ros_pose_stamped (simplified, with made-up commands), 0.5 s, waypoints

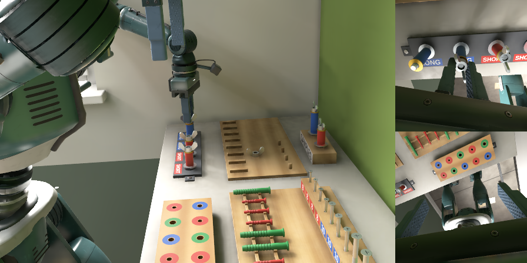R 349 -50 1229, 0 0 -100, 0 -100 0, 110. L 260 429 945, 0 0 -100, -11 -99 0, 17. Base. Camera 512 -681 1333, -19 92 -36, 98 18 -7
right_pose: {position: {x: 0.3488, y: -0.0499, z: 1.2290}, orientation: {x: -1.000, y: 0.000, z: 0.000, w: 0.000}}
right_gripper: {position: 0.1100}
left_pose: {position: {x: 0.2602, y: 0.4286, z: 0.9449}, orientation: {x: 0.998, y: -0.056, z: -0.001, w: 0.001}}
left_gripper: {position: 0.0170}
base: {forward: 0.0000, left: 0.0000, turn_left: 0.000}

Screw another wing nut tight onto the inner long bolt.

right_pose: {position: {x: 0.3490, y: -0.0499, z: 1.2290}, orientation: {x: -1.000, y: 0.000, z: 0.000, w: 0.000}}
left_pose: {position: {x: 0.2608, y: 0.4289, z: 0.9449}, orientation: {x: 0.996, y: -0.085, z: 0.001, w: 0.000}}
left_gripper: {position: 0.0570}
